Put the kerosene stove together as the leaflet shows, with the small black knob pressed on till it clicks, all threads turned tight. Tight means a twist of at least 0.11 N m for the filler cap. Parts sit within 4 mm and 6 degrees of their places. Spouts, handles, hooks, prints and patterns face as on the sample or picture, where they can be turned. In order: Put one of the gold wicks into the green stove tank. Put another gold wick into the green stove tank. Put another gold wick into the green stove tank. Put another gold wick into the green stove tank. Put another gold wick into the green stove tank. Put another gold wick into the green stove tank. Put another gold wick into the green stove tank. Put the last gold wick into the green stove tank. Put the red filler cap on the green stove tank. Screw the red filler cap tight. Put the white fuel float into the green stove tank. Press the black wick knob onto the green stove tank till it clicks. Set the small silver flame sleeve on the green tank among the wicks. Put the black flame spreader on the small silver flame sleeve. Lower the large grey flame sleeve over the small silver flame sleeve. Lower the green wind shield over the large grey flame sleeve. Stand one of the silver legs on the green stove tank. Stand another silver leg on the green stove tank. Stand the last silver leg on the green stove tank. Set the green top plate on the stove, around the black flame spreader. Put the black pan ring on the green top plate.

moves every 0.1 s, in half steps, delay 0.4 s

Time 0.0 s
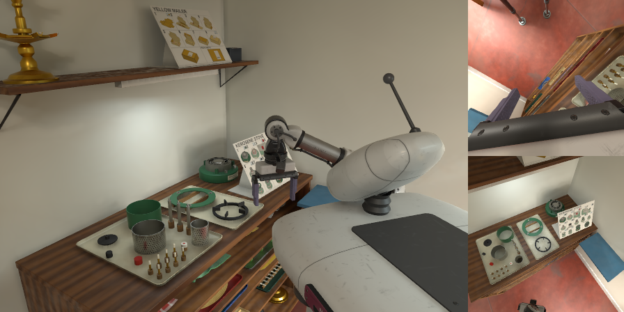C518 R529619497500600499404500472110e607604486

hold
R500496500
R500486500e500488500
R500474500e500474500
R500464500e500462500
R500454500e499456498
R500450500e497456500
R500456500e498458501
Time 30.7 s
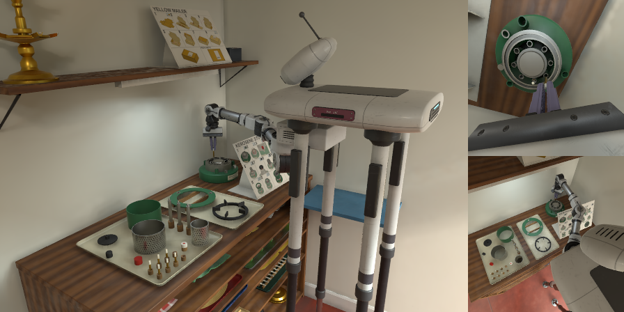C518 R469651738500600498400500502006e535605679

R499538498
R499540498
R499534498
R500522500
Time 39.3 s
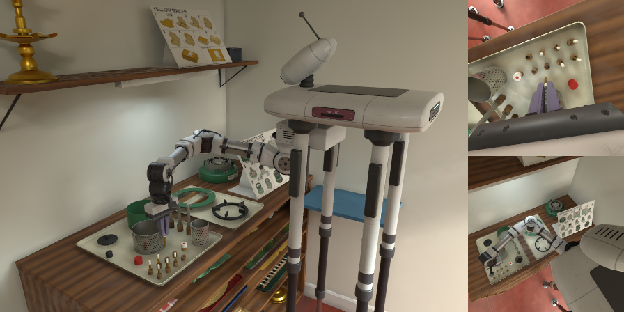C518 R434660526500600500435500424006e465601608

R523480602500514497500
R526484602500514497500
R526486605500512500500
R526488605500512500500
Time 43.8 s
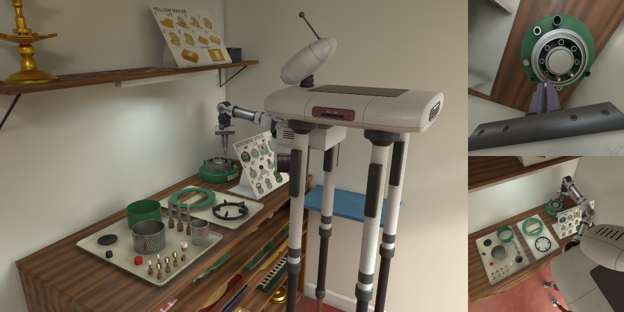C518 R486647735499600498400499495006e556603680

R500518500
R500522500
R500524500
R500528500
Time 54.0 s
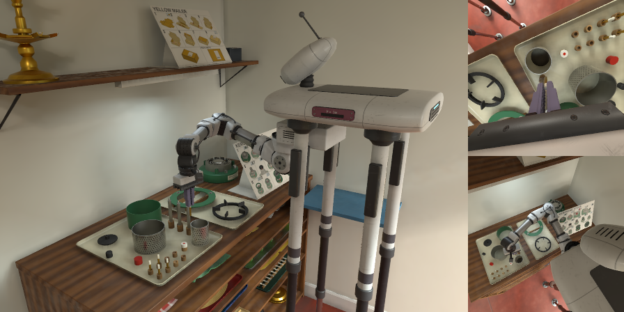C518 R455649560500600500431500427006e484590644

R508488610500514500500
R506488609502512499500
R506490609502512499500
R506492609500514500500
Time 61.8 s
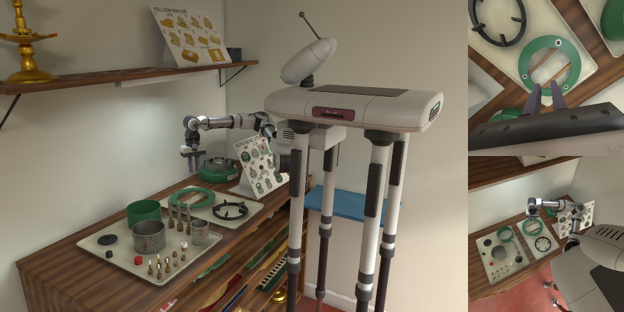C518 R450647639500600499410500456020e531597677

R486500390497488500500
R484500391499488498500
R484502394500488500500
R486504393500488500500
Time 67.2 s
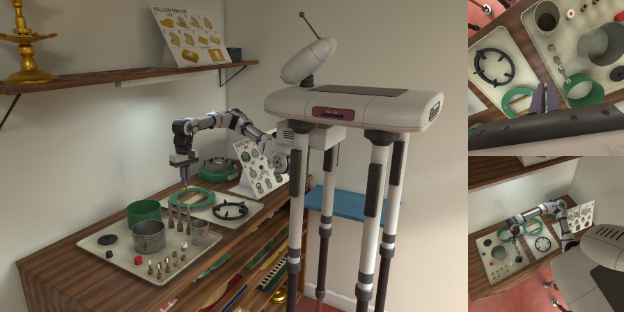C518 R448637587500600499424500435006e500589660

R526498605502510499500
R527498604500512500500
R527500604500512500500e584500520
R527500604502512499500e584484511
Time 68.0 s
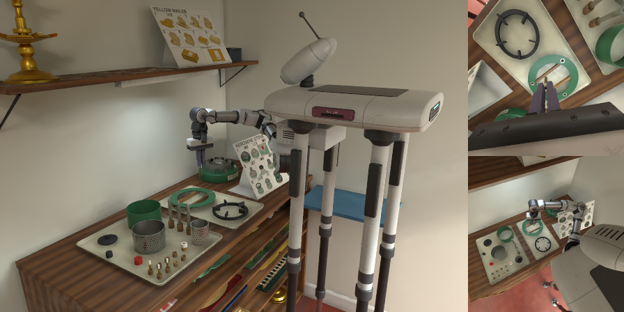C518 R461635632500600499414499450006e537594677

R527502604502512499500
R527502604500512500500e544492496
R527502604500514500500e542476490
R527500604503514500500e533484492
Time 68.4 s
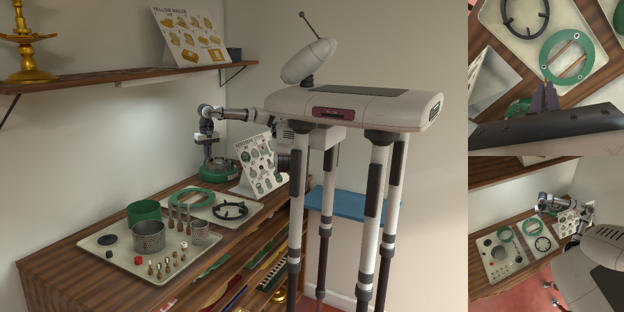C518 R467635655500600498409499458006e552594679

R527500604503512500500e521500497
R526504605500512500500
R526506605500512500500
R527508604502512499500
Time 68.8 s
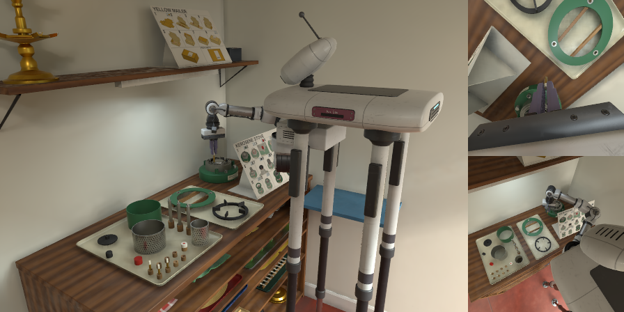C518 R474636677500600498406500467006e562593678

R526510602502514499500
R522518598501514502500
R521532591501512502500
R517540568503510500500
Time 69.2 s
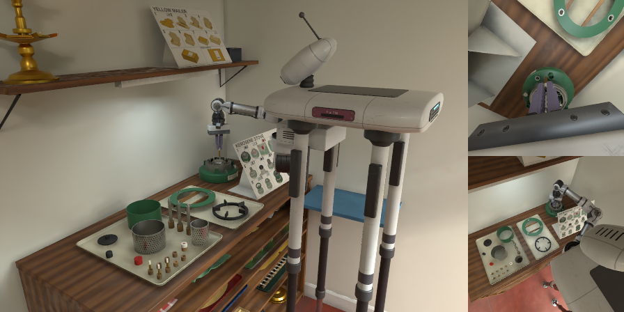C518 R480637700500600498403499476006e565594678

R508540536502506499500
R501530513
hold
R499504498
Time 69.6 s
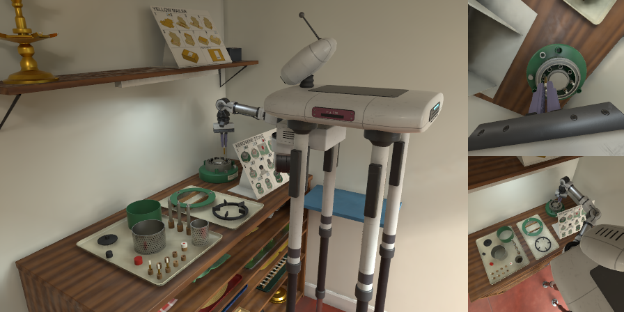C518 R486641721499600498401499485006e563597679

hold
hold
R502512499
R503526497
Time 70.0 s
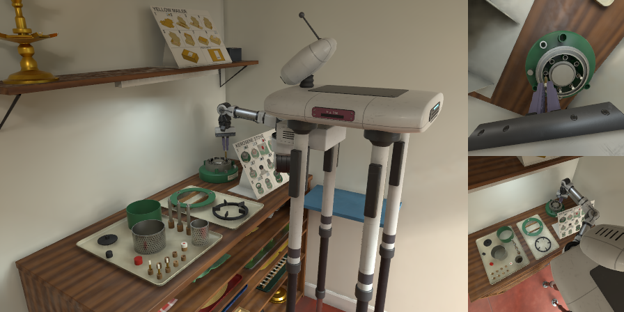C518 R487647726500600498401500488006e562601680

R502526499
R499520498
R500518500
R500520500
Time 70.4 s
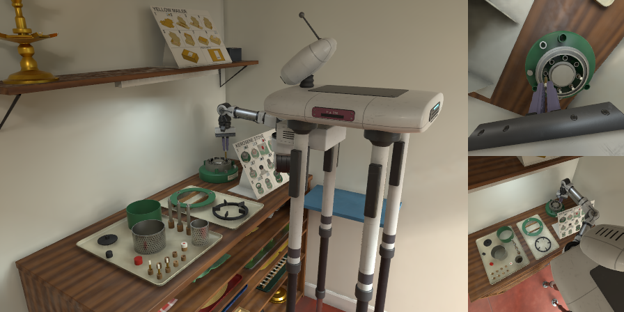C518 R487648726500600499401500488006e562601680

R500522500
R500524500
R500528500
R500536500
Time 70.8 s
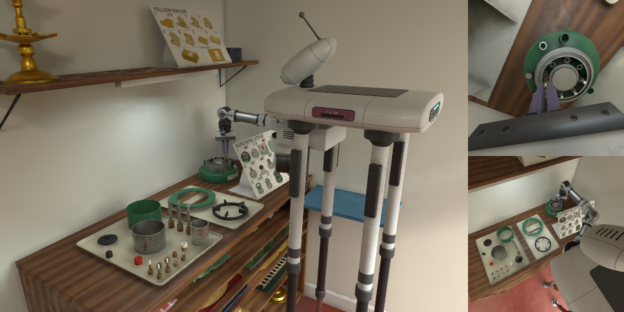C518 R487653726500600498401500488006e563603680

R500540500
R500536500
R499522498
hold
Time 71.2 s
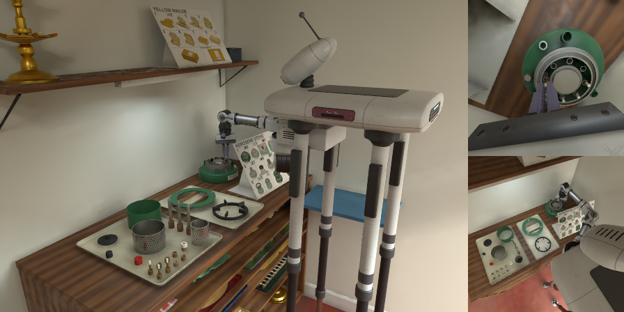C518 R487658726500600499401500488006e563606680

R499506498
R499502498
hold
hold
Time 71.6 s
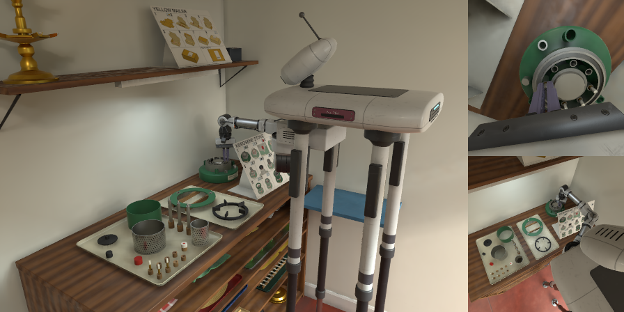C518 R487663726500600499401500488006e564608681

R499502498500500500514
hold
hold
hold
hold
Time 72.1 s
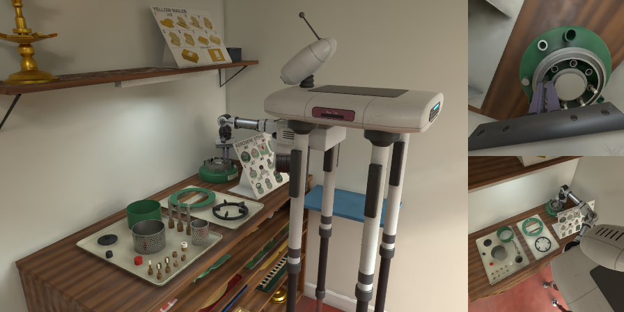C518 R487663726500600499401500488006e564608680

R500500500
R500486500
R500464497
R494452478500496500500
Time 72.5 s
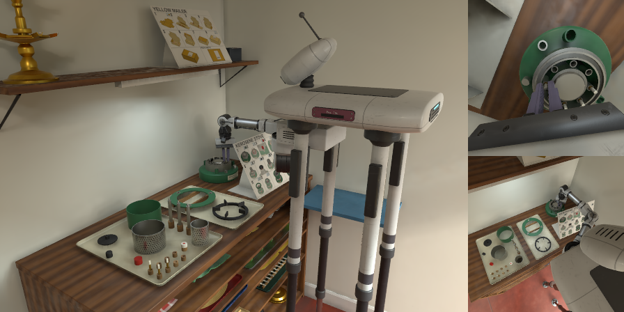C518 R487663726500600499401500488018e564608680

R486452451500490500500
R479462425500486500500
R474474406500484500500
R473486396500484500500
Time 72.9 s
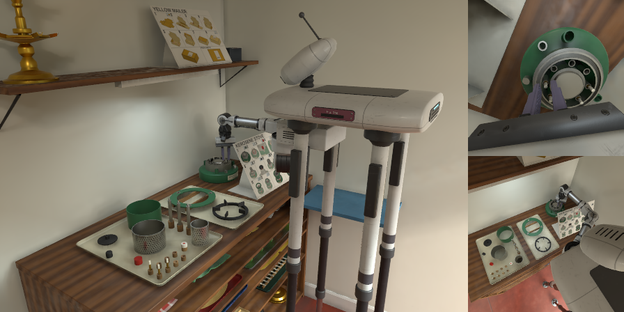C518 R487660725500600499401500488020e564607680

R474492392498484501500
R477496392497484500500
R477500392497482500500
R477502389500482500500
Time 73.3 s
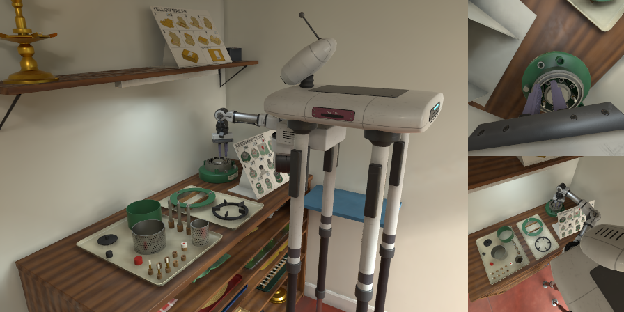C518 R483652711500600499402500479020e566602679

R479504391500484500500
R482504391498486501500
R483504390497486500500
R486504390499484498500
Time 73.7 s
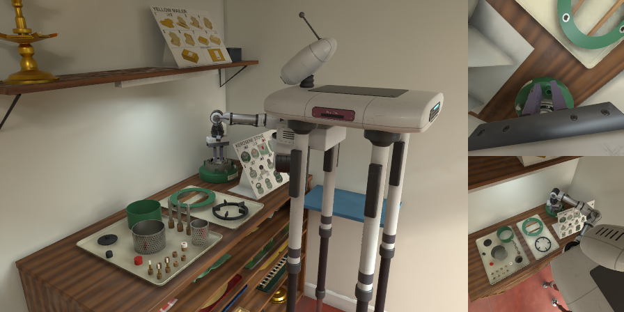C518 R477650687500600499406500466020e566600679

R486504390500484500500
R487506389498486501500
R489506390497488500500
R490504389499488498500
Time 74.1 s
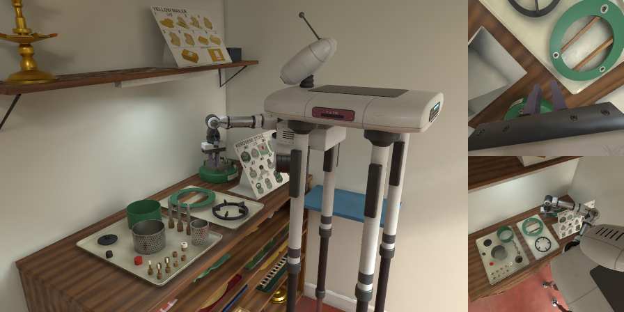C518 R473651663500600499410500456020e560599679

R490504389500486500500
R492504390498486501500
R492504390498488501500
R490504389498488501500
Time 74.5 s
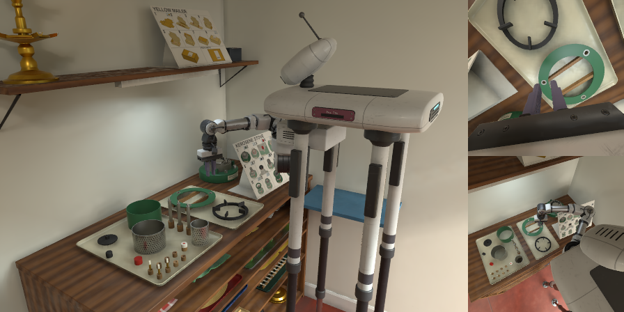C518 R470652639500600499416500446020e550597679

R490504389500488500500
R489504390500488500500
R489506390497488500500
R487506391497488500500
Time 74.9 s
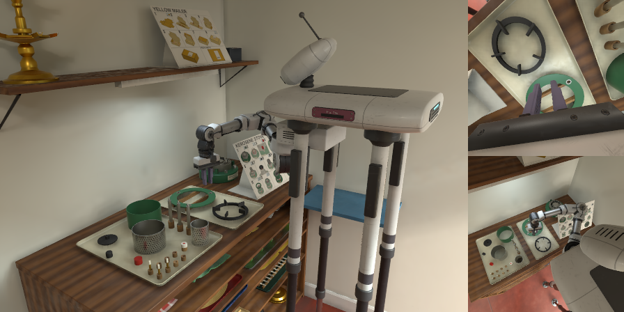C518 R467653615500600500421500438020e533595677

R487504391500490500500
R483504390500490500500
R482504391498488501500
R480504392498488501500
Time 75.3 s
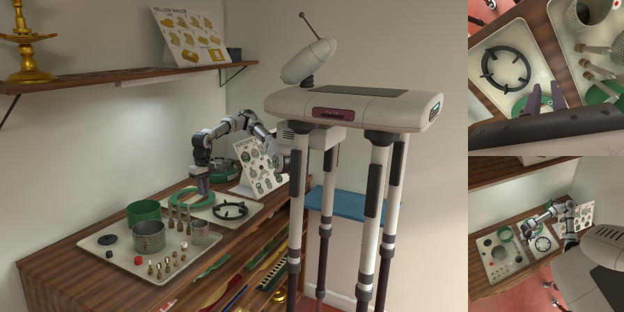C518 R465654591500600499427500431020e511592668

R477506392500490500500
R473506393500490500500
R469506394498490501500
R466506394498490501500
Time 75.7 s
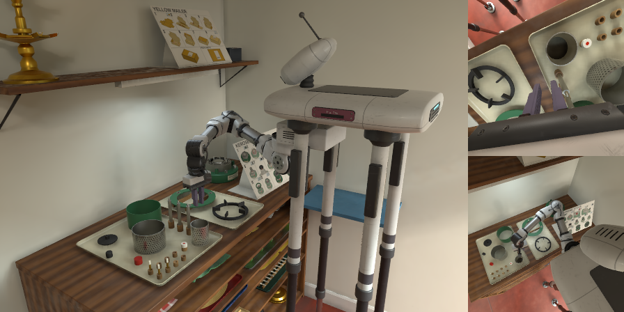C518 R461655568501600500433500426020e491590652

R464508396498490501500
R463510397498490501500
R460516400500492500500
R458522404500492500500
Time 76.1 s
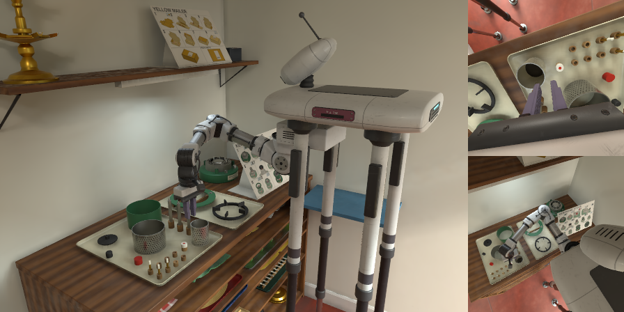C518 R455657544501600500439500421020e476591631

R458532409500492503500
R465544430500492503500
R476554460
R487556485
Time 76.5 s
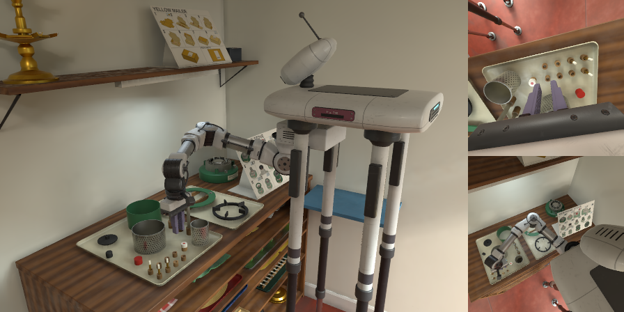C518 R446659522501600500445501417020e467594609

R495548497
R500534500
R500516500
hold
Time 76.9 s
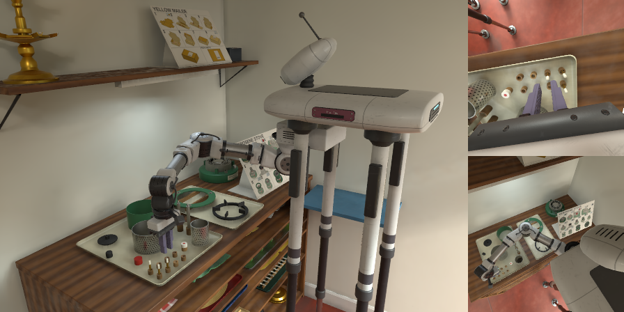C518 R439668507501600501449501414020e463601592

hold
hold
hold
hold
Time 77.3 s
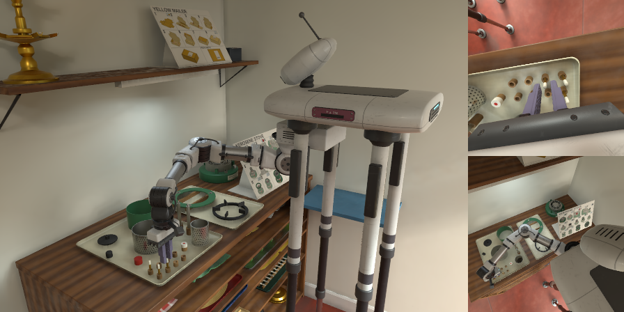C518 R439676506500600500449500414020e463605591

R501500502
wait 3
R500498500500500500480
hold
hold
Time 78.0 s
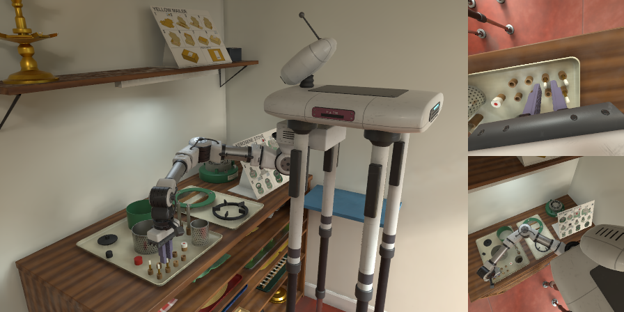C518 R439676506500600500449500414020e463605592

hold
hold
hold
R500488500
R500466500
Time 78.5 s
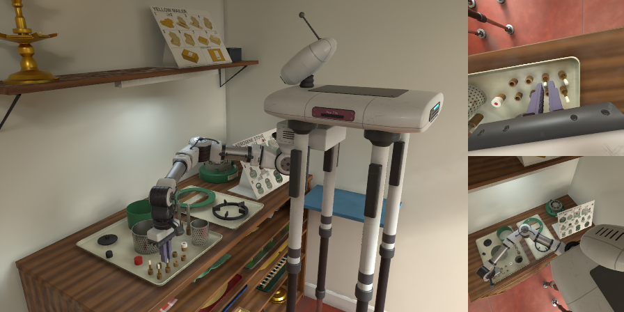C518 R439675506500600500449500414007e463605592

R501444513500504500500
R500432537500510500500
R502432560499512498500
R502438581500512500500
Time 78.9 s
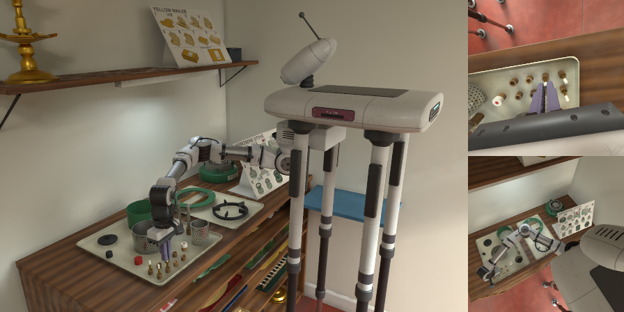C518 R439673506500600500449500414006e463604592

R504446595500512500500
R505452600502512499500
R505456602502512499500
R506462604502512499500
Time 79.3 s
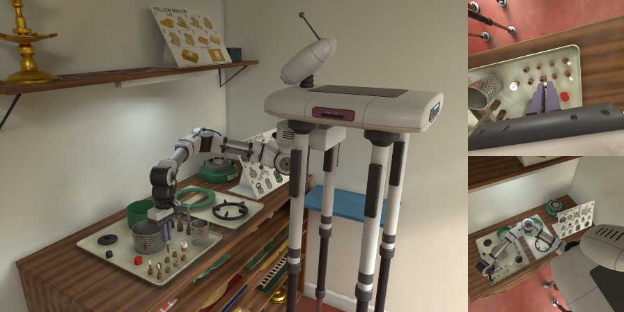C518 R439659516500600499443500418006e465597599

R504464605502512499500
R506468607502512499500
R506470607500510500500
R506472607500510500500
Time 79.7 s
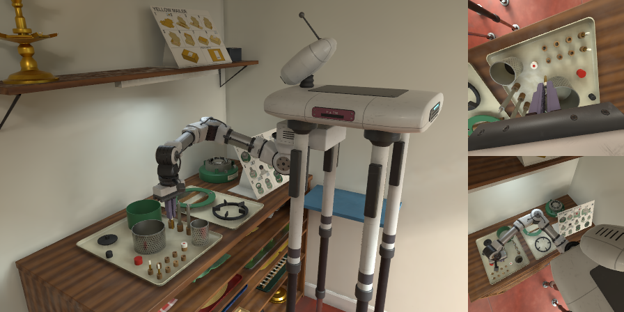C518 R440649538500600500436499423006e471590619

R507474608500512497500
R507476608502512499500
R509478607500512500500
R510480608500512500500
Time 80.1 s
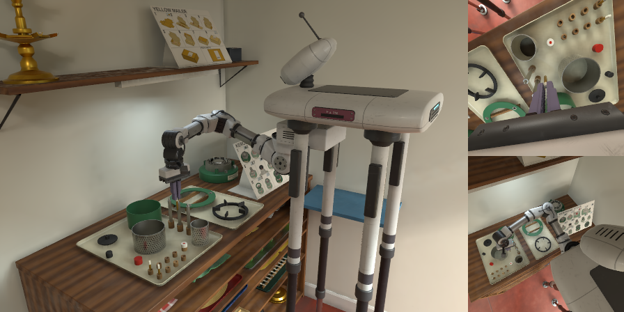C518 R442642561499600499430499429006e482586638

R510484608502512499500
R510486608502512499500
R511490610502512499500
R513492611500512500500
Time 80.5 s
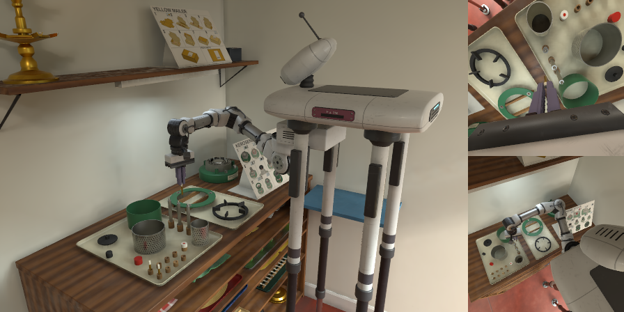C518 R444637584500600499424499436006e496585654

R513494611500512500500
R514496610502514499500e570502532
R516498609502514499500
R516500609501514502500
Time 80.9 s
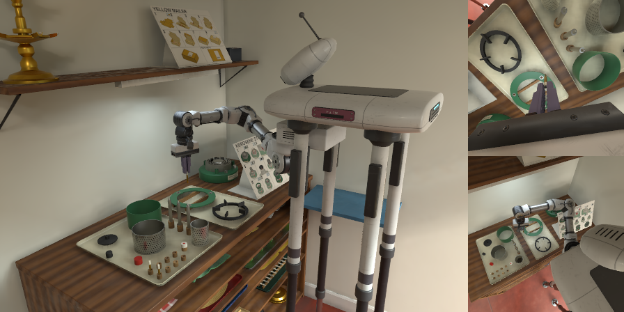C518 R447634608500600499418500443006e511587666

R517504610501514502500
R517504610502514499500
R517506610502514499500
R517506610500514500500
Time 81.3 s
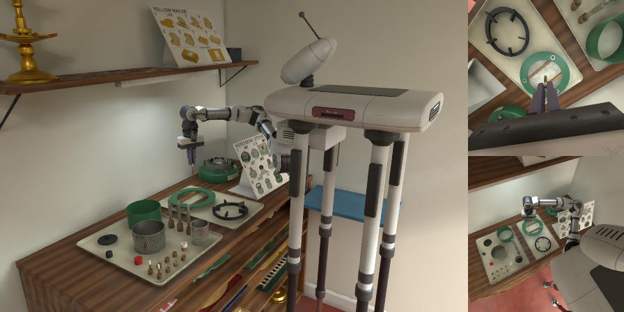C518 R451633632500600499413500451006e527588673

R518506609500514500500
R518508609501512502500
R518508609503512500500
R517504610502512499500
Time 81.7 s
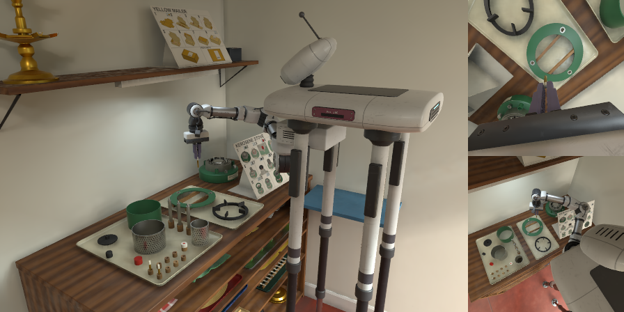C518 R455634656500600499408500461006e539592677

R517502610500514500500
R517504610501514502500
R516508609503512500500
R514510607502512499500
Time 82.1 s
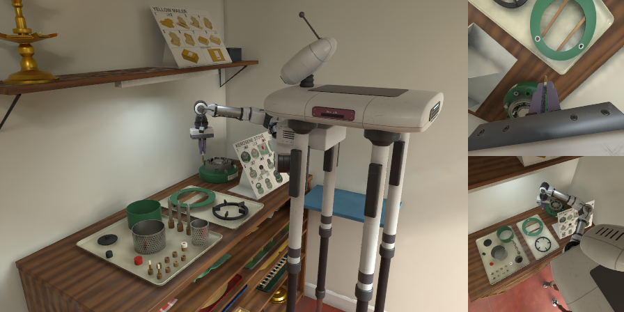C518 R459636680500600499405500470006e546594679

R513518603500512500500
R512530596501512502500
R508538573503510500500
R502540538503506500500
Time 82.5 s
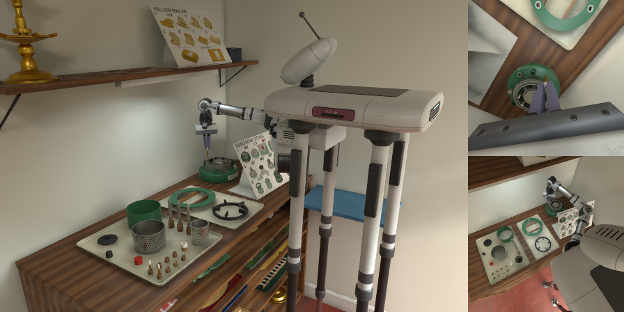C518 R463637704500600499402500479006e548596679

R498532513
R500516503500502500500
hold
hold
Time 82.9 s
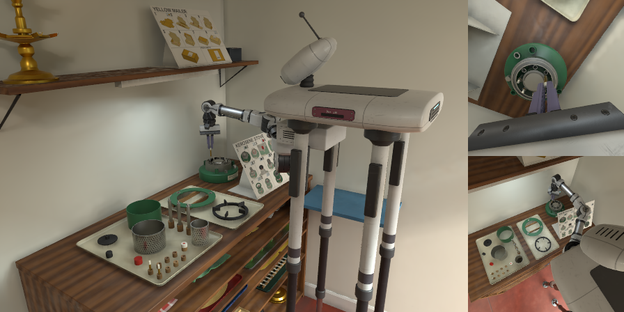C518 R466644722500600499401500487006e544599680

hold
hold
R500518497498500501500
R500536497498500504500
R500538497
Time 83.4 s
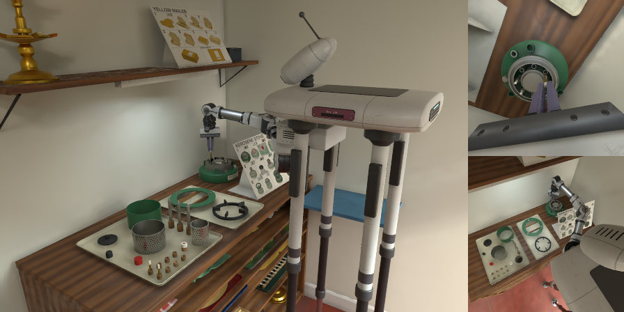C518 R466647722500600499401499489006e544602680

R500530500
R499526498
R500526500
R500530500
